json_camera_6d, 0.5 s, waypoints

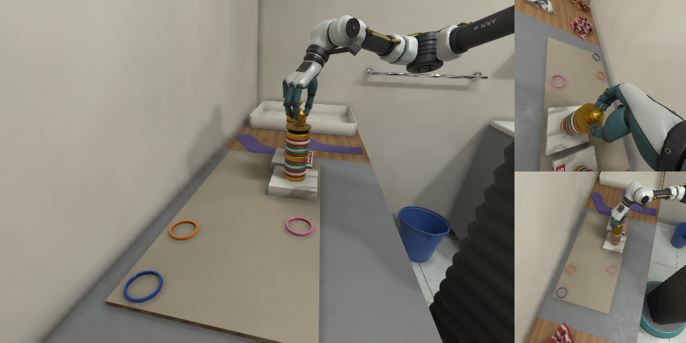R 124 -166 740, -1 89 46, -74 30 -60, 35, tips 15 22 124, 24 72 125, 6 72 125, -10 41 64, -22 40 57. Base. Camera 438, 2 -89 -45
{"arm": {"position": [0.124, -0.166, 0.740], "rotation": [0.674, 0.350, -0.651, -0.739, 0.303, -0.602], "gripper": 0.035, "thumb": [0.015, 0.022, 0.124], "index": [0.024, 0.072, 0.125], "middle": [0.006, 0.072, 0.125], "ring": [-0.010, 0.041, 0.064], "little": [-0.022, 0.040, 0.057]}, "base": [0.000, 0.000, 0.000]}

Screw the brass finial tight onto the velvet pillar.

{"arm": {"position": [0.122, -0.165, 0.738], "rotation": [0.953, 0.152, -0.263, -0.303, 0.428, -0.851], "gripper": 0.025, "thumb": [0.015, 0.028, 0.124], "index": [0.024, 0.067, 0.125], "middle": [0.006, 0.068, 0.125], "ring": [-0.010, 0.040, 0.066], "little": [-0.021, 0.039, 0.060]}, "base": [0.000, 0.000, 0.000]}
